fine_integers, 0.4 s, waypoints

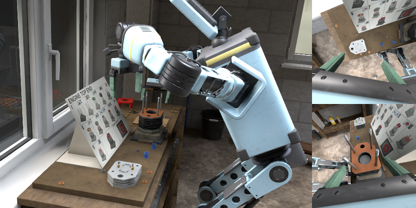R 412 -107 187, 0 77 -64, 100 0 0, 110. L 439 328 341, -1 0 -100, -51 -86 1, 110. Base. Camera 128 1473 665, 16 -94 -29, -98 -19 7
41229,-10710,18711,-16934,-16982,-7976,11000,43911,32797,34124,30265,-8277,-93,11000,0,0,0

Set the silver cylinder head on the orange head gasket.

38912,-22347,22159,-20949,-16220,-7164,11000,43015,35701,23832,27662,-14743,-20,11000,4,0,0
